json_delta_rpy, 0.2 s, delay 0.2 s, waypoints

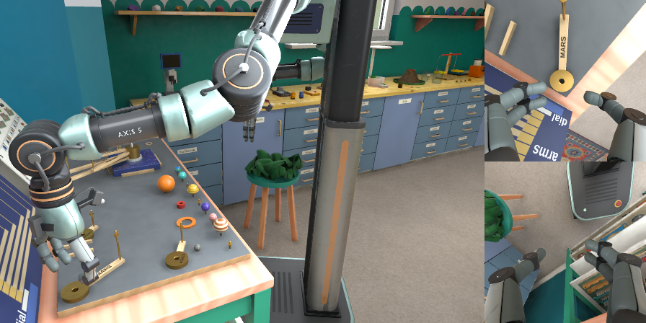R 175 -253 47, 0 -4 -100, 13 99 -4, 60, tips 0 -39 146, 12 38 146, -12 38 146. L 439 596 66, 0 -1 -100, -89 46 0, 51, tips 0 34 131, 12 -33 132, -12 -34 132. Base. Camera 111 1037 477, 7 -92 -39, -100 -8 1

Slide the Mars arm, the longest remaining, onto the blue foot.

{"right": {"position": {"x": 0.4, "y": -1.8, "z": -0.8}, "rotation": {"roll": -0.1, "pitch": 0.1, "yaw": 0.0}, "thumb": {"thumb_x": 0.0, "thumb_y": 0.2, "thumb_z": 0.1}, "index": {"index_x": 0.0, "index_y": 0.6, "index_z": 0.1}, "middle": {"middle_x": 0.0, "middle_y": 0.6, "middle_z": 0.1}}, "left": {"position": {"x": 0.5, "y": -0.7, "z": 0.3}, "rotation": {"roll": 0.1, "pitch": 0.1, "yaw": 0.0}, "thumb": {"thumb_x": 0.0, "thumb_y": 0.1, "thumb_z": 0.0}, "index": {"index_x": 0.0, "index_y": -0.6, "index_z": -0.1}, "middle": {"middle_x": 0.0, "middle_y": 0.3, "middle_z": -0.2}}, "base": {"forward": -0.2, "left": -0.4, "turn_left": -0.1}}
